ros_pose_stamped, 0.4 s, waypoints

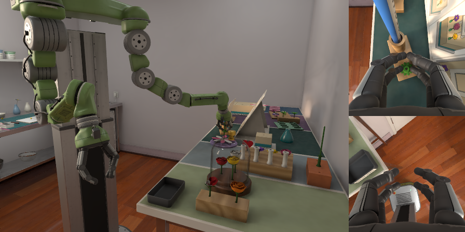R 421 -197 115, 37 0 -93, -20 -98 -8, 31, tips 18 -24 146, 18 23 147, -18 23 147, -18 -23 147. L 242 769 42, -18 55 -82, 95 31 0, 0, tips 18 6 145, 18 -8 144, -18 -16 147, -18 16 147. Base. Camera 1005 -492 437, -68 70 -22, 72 70 1
right_pose: {position: {x: 0.4207, y: -0.1972, z: 0.1148}, orientation: {x: -0.976, y: 0.104, z: -0.189, w: 0.019}}
right_gripper: {position: 0.0313}
right_thumb: {thumb_x: 0.0184, thumb_y: -0.0238, thumb_z: 0.1463}
right_index: {index_x: 0.0184, index_y: 0.0234, index_z: 0.1467}
right_middle: {middle_x: -0.0184, middle_y: 0.0234, middle_z: 0.1467}
right_ring: {ring_x: -0.0184, ring_y: -0.0234, ring_z: 0.1467}
left_pose: {position: {x: 0.2421, y: 0.7690, z: 0.0420}, orientation: {x: -0.561, y: -0.771, z: -0.175, w: 0.245}}
left_gripper: {position: 0.0000}
left_thumb: {thumb_x: 0.0184, thumb_y: 0.0061, thumb_z: 0.1450}
left_index: {index_x: 0.0184, index_y: -0.0078, index_z: 0.1443}
left_middle: {middle_x: -0.0184, middle_y: -0.0158, middle_z: 0.1474}
left_ring: {ring_x: -0.0184, ring_y: 0.0159, ring_z: 0.1469}
base: {forward: 0.0000, left: 0.0000, turn_left: 0.000}

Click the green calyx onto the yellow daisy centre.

right_pose: {position: {x: 0.4206, y: -0.1972, z: 0.1148}, orientation: {x: -0.976, y: 0.104, z: -0.189, w: 0.020}}
right_gripper: {position: 0.0317}
right_thumb: {thumb_x: 0.0184, thumb_y: -0.0237, thumb_z: 0.1463}
right_index: {index_x: 0.0184, index_y: 0.0244, index_z: 0.1469}
right_middle: {middle_x: -0.0184, middle_y: 0.0244, middle_z: 0.1469}
right_ring: {ring_x: -0.0184, ring_y: -0.0244, ring_z: 0.1469}
left_pose: {position: {x: 0.2790, y: 0.7218, z: 0.1627}, orientation: {x: -0.726, y: -0.618, z: -0.230, w: 0.195}}
left_gripper: {position: 0.0006}
left_thumb: {thumb_x: 0.0184, thumb_y: 0.0049, thumb_z: 0.1444}
left_index: {index_x: 0.0184, index_y: -0.0059, index_z: 0.1435}
left_middle: {middle_x: -0.0184, middle_y: -0.0056, middle_z: 0.1436}
left_ring: {ring_x: -0.0184, ring_y: 0.0063, ring_z: 0.1435}
base: {forward: -0.0001, left: 0.0001, turn_left: 0.000}
